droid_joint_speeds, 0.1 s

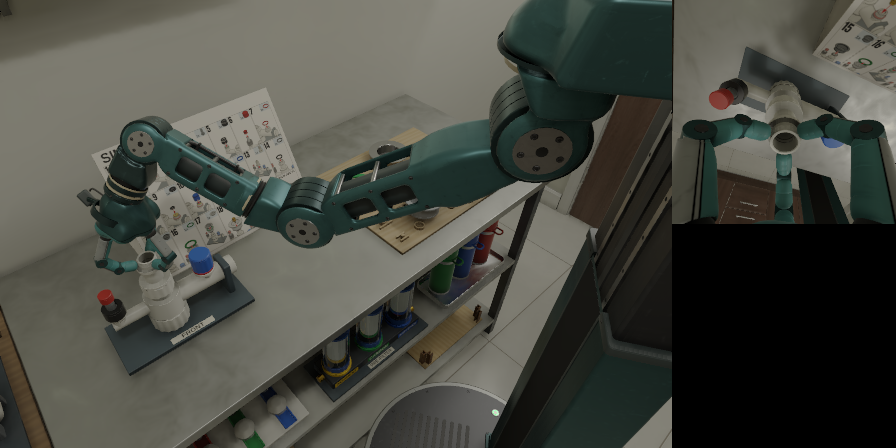R joints -3 51 69 27 -91 142, 656 83 175, 0 -1 -100, -66 -75 1, 32, tips 0 -25 136, 22 13 137, -20 11 136. Torso joints 654. Base. Camera 171 529 783, 21 -70 -68, -96 -27 -2

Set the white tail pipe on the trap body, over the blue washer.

[0.09, 0.49, -1.08, 0.65, -0.66, -1.88, 0.77, 0.000, 0.000, 0.000, 0.000, 0.000, 0.000, 0.000, 0.000, 0.000, 0.000, 0.000, 0.000, 0.00]
